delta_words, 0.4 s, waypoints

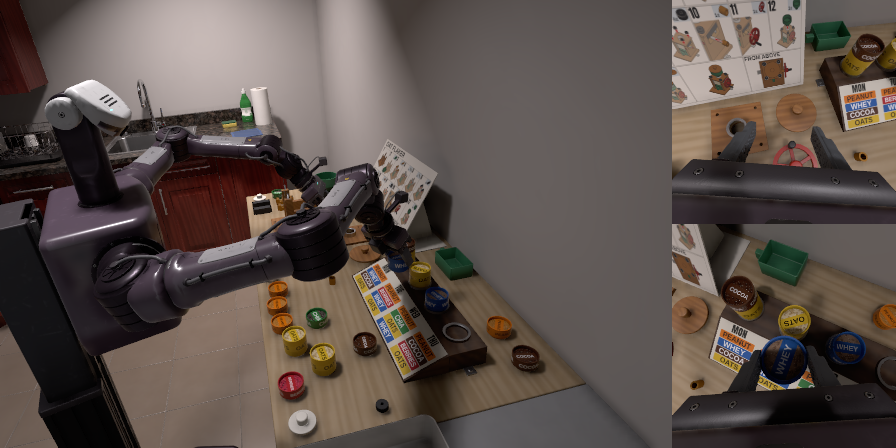R 118 577 934, 36 87 35, 69 0 -72, 55. L -42 582 1246, 65 76 -4, -6 -1 -100, 71. Base. Camera 735, -3 45 89, 100 7 0

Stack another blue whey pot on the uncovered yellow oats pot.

R right 45 up 4 away 25 tipaway 0 close 5 L left 62 down 26 away 58 ccw 2 B500500500
